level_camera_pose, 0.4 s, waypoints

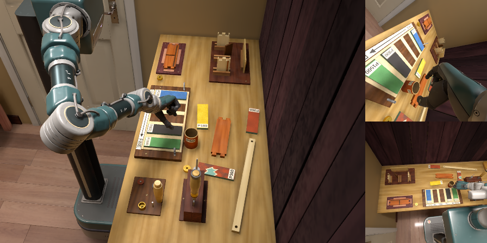R -35 937 869, 49 86 -11, 16 3 99, 34, tips 15 13 124, 15 81 125, 6 44 74, -10 40 66, -22 39 59. Base. Camera 1094, 0 74 68, 100 0 0
R491734467549586489516503599034t500500500i500500500m500500500r500500500l500500500 B500500500

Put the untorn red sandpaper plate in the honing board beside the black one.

R523729483549586490542487590035m500501499
